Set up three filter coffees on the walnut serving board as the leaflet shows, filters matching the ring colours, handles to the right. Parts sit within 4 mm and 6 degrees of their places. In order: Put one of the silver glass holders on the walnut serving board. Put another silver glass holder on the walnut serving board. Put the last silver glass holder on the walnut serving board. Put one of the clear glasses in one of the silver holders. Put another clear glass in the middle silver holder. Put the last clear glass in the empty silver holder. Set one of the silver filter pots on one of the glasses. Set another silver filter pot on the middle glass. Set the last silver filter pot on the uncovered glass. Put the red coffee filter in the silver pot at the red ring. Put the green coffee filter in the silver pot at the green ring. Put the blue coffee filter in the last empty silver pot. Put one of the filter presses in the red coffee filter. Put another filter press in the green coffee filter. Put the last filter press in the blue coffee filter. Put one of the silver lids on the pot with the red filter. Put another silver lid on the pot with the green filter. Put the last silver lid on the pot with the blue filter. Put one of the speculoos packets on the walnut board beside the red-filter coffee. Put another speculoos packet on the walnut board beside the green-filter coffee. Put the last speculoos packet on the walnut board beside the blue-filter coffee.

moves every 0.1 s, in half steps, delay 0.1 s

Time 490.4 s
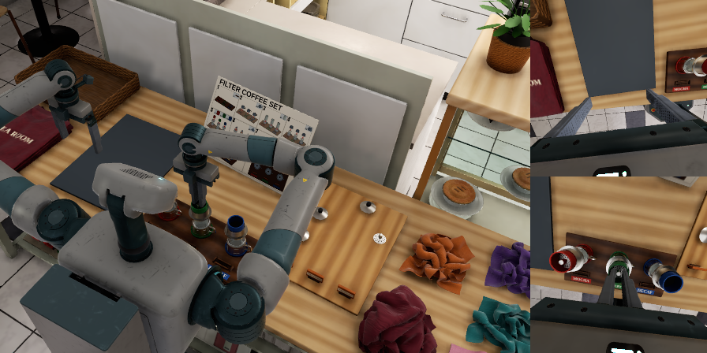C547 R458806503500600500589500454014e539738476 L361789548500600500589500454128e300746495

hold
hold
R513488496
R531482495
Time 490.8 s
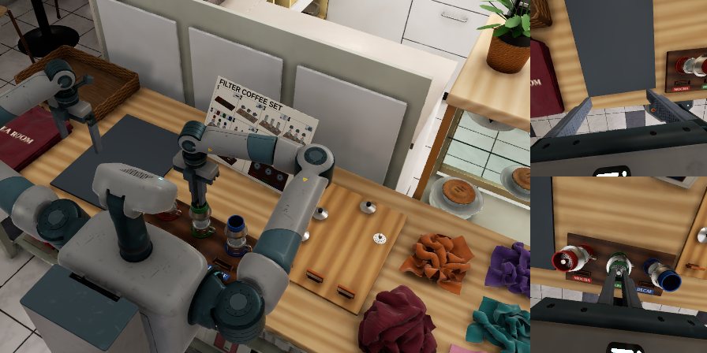C547 R458805503500600500589500454014e539737476 L361789548500600500589500454128e300746495

R566482496
R599488493
R623498494
R633506493500500500517
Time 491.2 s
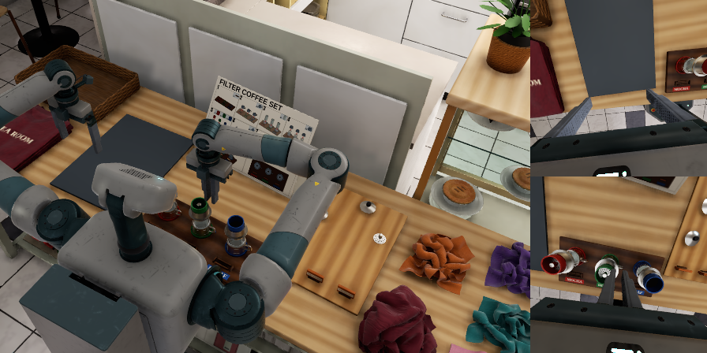C547 R471802503500600500589500454014e548736472 L361789548500600500589500454128e300746495

R635512494e596512430
R634514492500500498500
R634516492
R634518492
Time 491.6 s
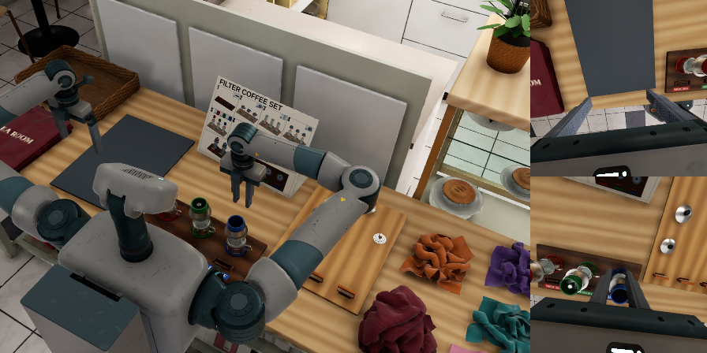C547 R495804502499600500589501454031e566738459 L361789548500600500589500454128e299746495

R635520494
R635522494
R635524494
R633524493e552518426
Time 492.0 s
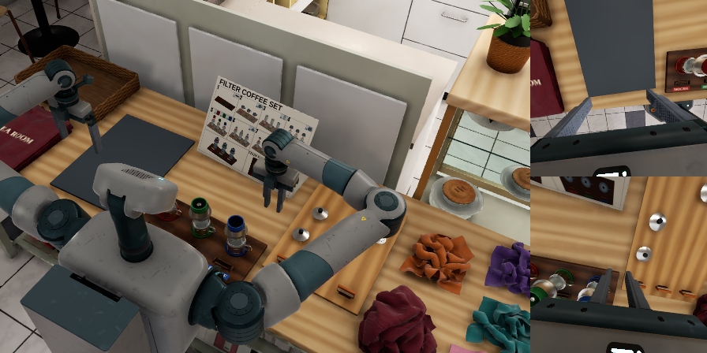C547 R519808501500600500589500454031e580742445 L361789548500600500589500454128e299746495

R633526493e545514429
R633526493
R633528493
R633526493
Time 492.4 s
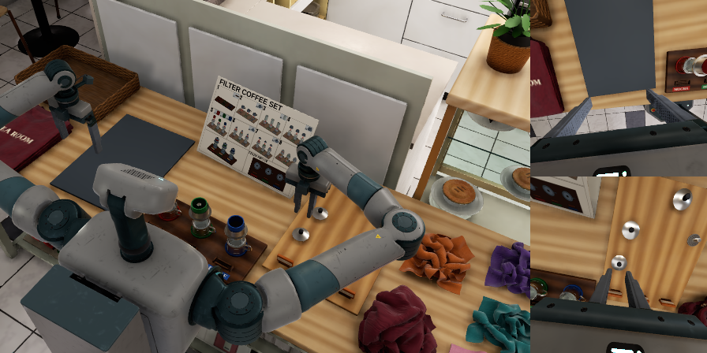C547 R543813501500600500589500454031e589745431 L361789548500600500589500454128e299746495

R631528493
R631530493
R631532493
R633532493
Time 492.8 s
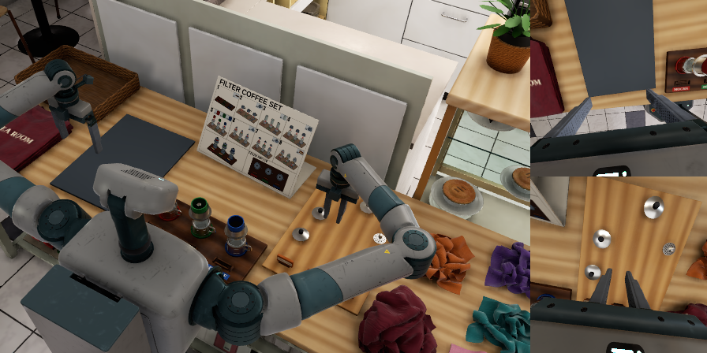C547 R567819500499600500589500454031e594749420 L361789548500600500589500454128e299746495

R631534493e511510474
R629536493
R627536494
R619538495
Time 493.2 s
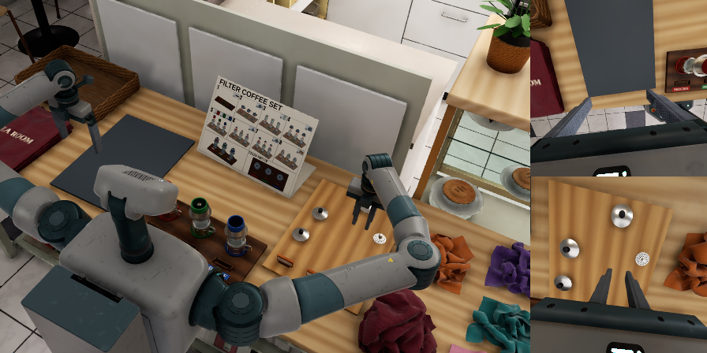C547 R590825499499600500589501454031e596752415 L361789548500600500589500454128e299747495

R590536496
R560530496
R529518499
hold
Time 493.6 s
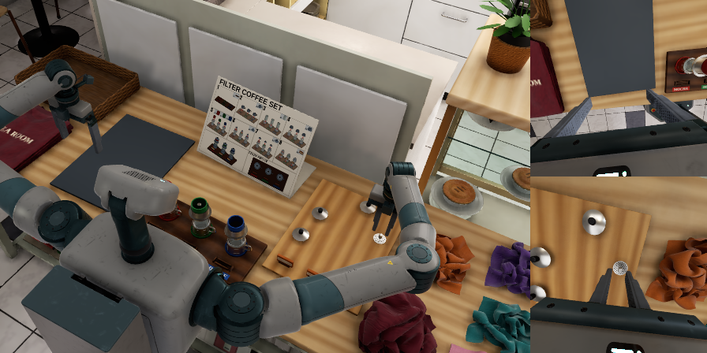C547 R606832499499600500589500454031e596755414 L362789548500600500589500454128e300747495

R502500498
hold
hold
R498508498
R498518498
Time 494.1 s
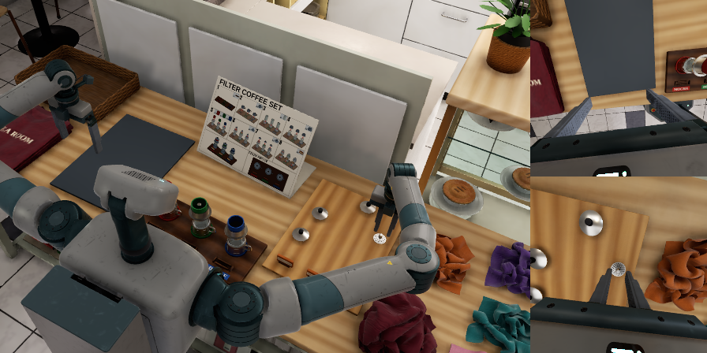C547 R606832499500600500589500454031e596755414 L361789548500600500589500454128e300747495

R498528498
R498528500
R500522498
R500512498
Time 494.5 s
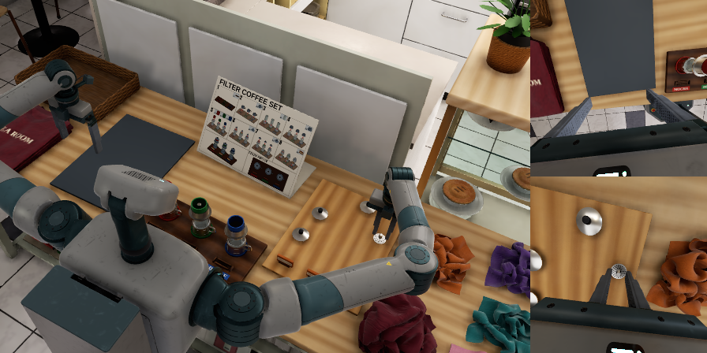C547 R606837499500600500589500454031e596757415 L361789548500600500589500454128e300747495

hold
hold
R500500498500500500468
hold
